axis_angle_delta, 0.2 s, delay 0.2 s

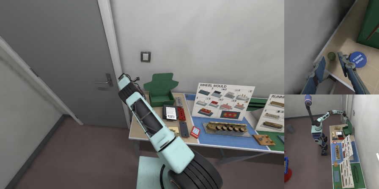R 718 241 57, 39 -40 -83, -70 -72 1, 38. Base. Head 6 46. Camera 0 143 747, 69 7 -72, 10 -100 0

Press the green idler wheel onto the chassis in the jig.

position: 1.2 -1.0 -1.7
base: 0.0 0.0 0.0
